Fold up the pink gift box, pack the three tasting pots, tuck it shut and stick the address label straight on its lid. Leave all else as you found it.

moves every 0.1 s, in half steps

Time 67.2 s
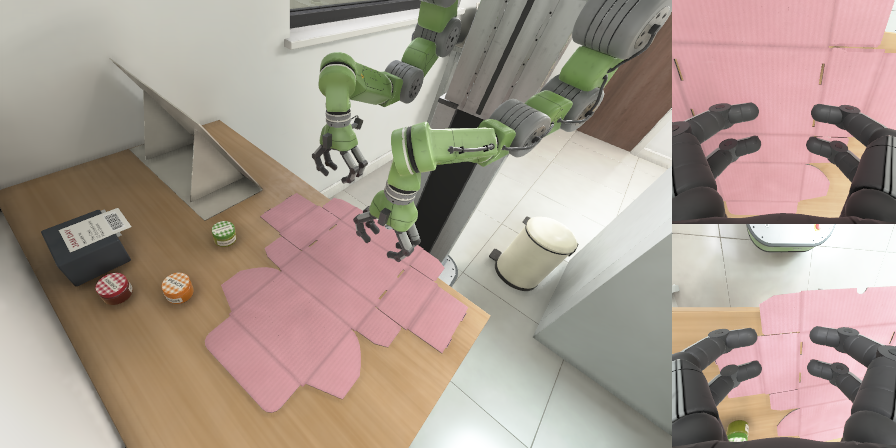C545 R518628419514599489577483438046t518469631i518531631m482531631r482469631e559585481 L542632364500600500578500437046t518531631i518470630m482470630r482531631e607573405

R501502502 Le499508498
L501498502
hold
hold
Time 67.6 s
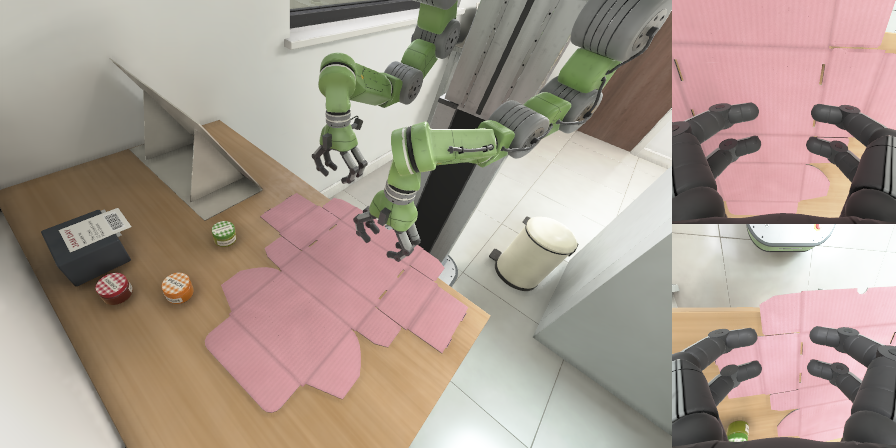C545 R518628419514598489576483438046t518469631i518531631m482531631r482469631e559586481 L542631364500600500578500437046t518531631i518470630m482470630r482531631e607574405

R500518500 L500518500
R498540501 L498538501
R497568503 L496564501
R496588501 L493582501
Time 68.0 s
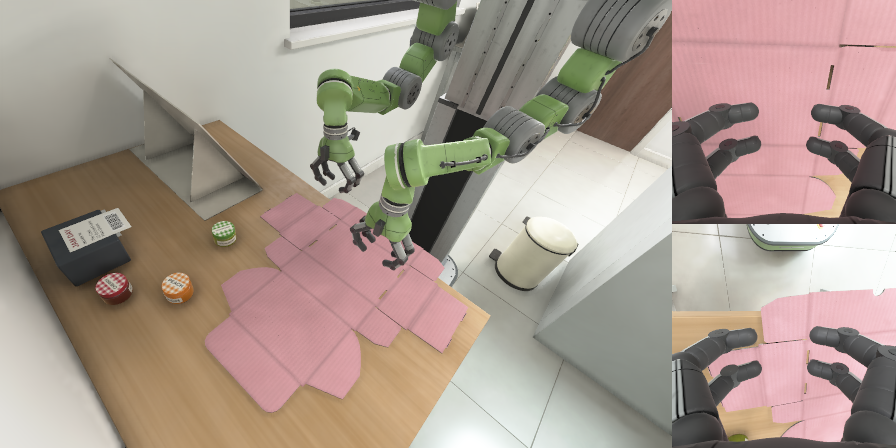C545 R517636419514599489577483438046t518469631i518531631m482531631r482469631e559590482 L541639364501600500578500437046t518531631i518470630m482470630r482531631e607578405

R496588501 L493582501
R496574501498502501500 L494570502500502503500
R500552500 L497552503
R504530499 L501538502
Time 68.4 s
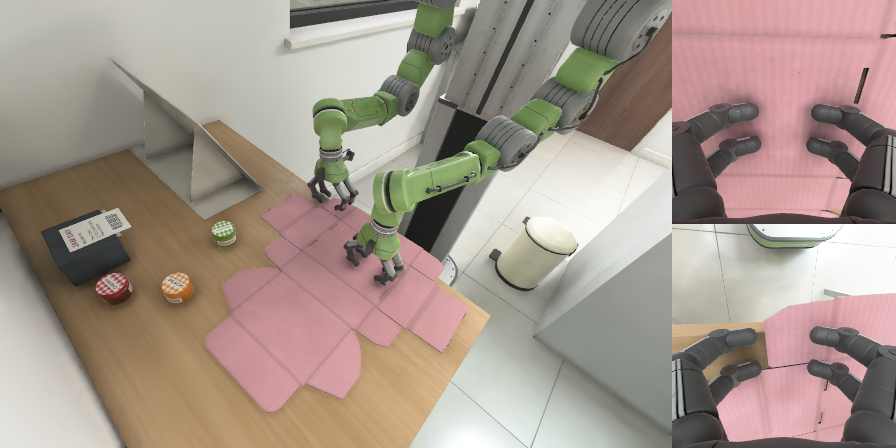C545 R516653418514598489576483437046t518469631i518531631m482531631r482469631e560596482 L539655364500600500577500436045t518531630i518470630m482470630r482531630e605583404

R507514496 L504526502
R510506494 L505530503i500499501m500499501
R512502487 Li500499502
R515502484 L507530502t500499502m500498502r500500502
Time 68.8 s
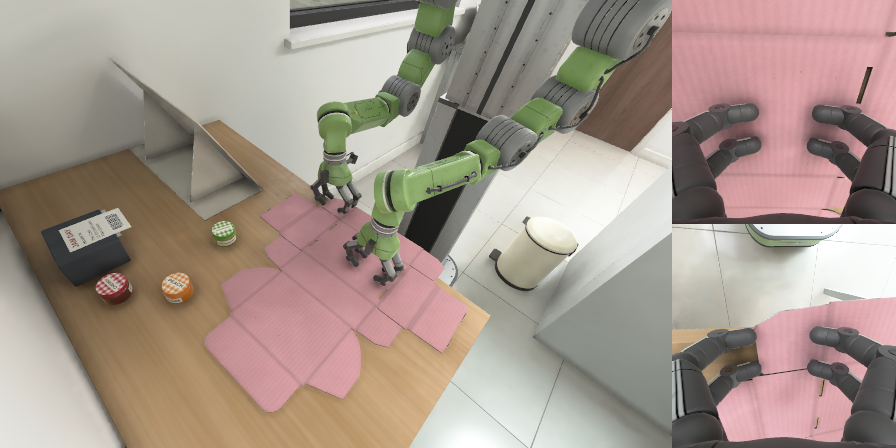C545 R519654417513599489576483437048t518467631i518531631m482531631r482468631e560596482 L539655364499600499577500436046t518532629i518470629m482470629r482531629e605583404

R511502488 Li500498503
Lt500498503m500498503r500500503
R506496492504500502500t500505499r500504499 Li500497504m500497503
R508488491509500508500t500506499 Lt500498503r500500503
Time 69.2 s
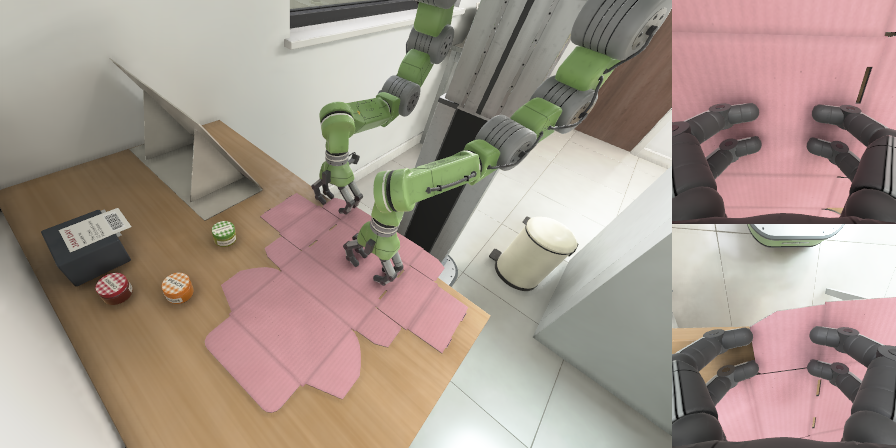C545 R519653417511599490576485437050t518465631i518531631m482531631r482466631e560596482 L539655364499600499577500436046t518532630i518470629m482470629r482531629e605583404

R508480488510500512500t500507499r500505499 Lt500498503i500497504m500497503r500500503
R510476487513500515500t500506499i500497499m500497499
R513476484513500515500t500508499i500493498m500493498r500509498 Lt500498503i500496504m500496503r500500503
R514478483513500515500t500510498i500490497m500490497r500512497 Li500496504r500500503
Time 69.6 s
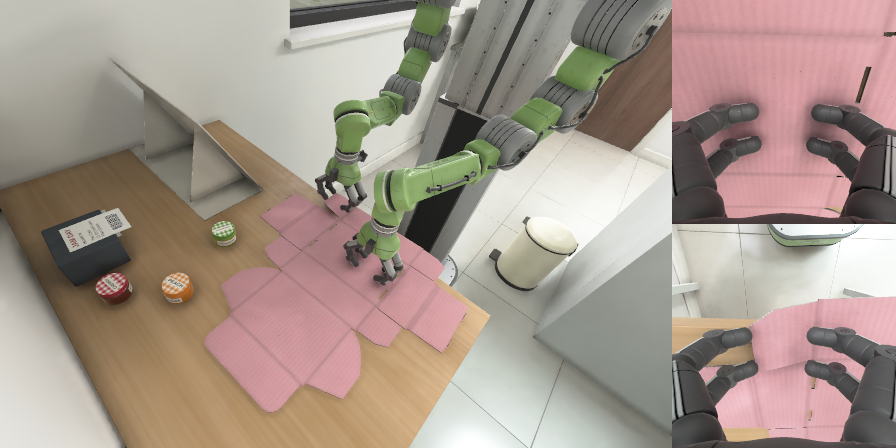C545 R520648416499600500577501436046t518464632i518527630m482527630r482466632e560595481 L539654364499600499577500436045t518531630i518470630m482470630r482531630e605583404

R514482483515500514500i500493498m500493498 Lt500498503
R517486483513500512500t500508498i500499500m500499500r500509498 Lt500498503i500496504
R515492484509500508500t500506498i500503501m500503501r500506498 Lm500495503r500501503
Rt500504499i500505501m500505501r500505499 Li500495504
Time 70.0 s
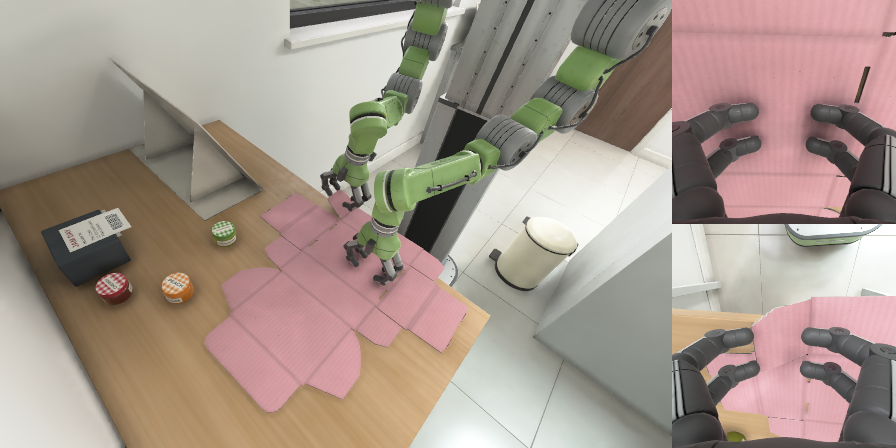C545 R522644415489599508576513437042t518466632i518524629m482524629r482467631e560592478 L539654364499600499577500436045t518531631i518470630m482470631r482530631e605583404

R490506503490500485500i500504501m500504501r500504499
R472514519476498468500t500504500i500503501m500503501r500503500
R465534524473500468500t500504499r500503500
R472550519478500474500t500500499i500504501m500504501r500499500 Lr500503502
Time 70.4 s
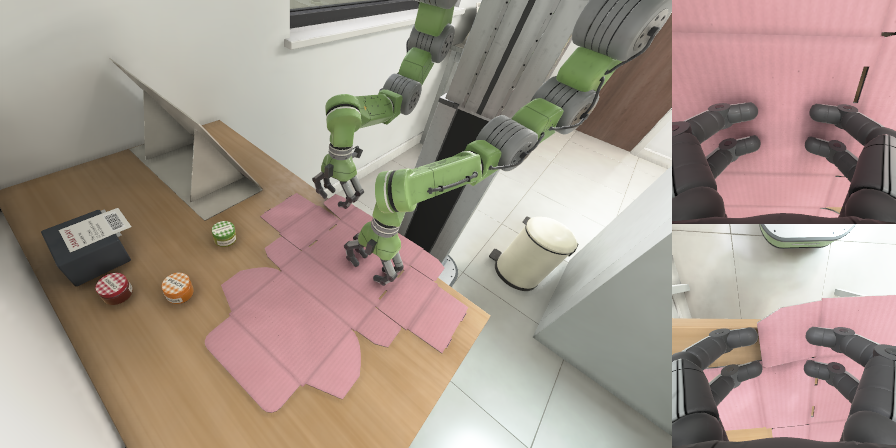C545 R518649418508599493577490437042t518470631i518527630m482527630r482470631e560594481 L540654364499600499577501436045t518530631i518469631m482469631r482529631e605583404

R484542509487500485500r500499500 Lm500496502
R496524498494500492500 Lr500504502
R508510488
R515504484 Lt500500502
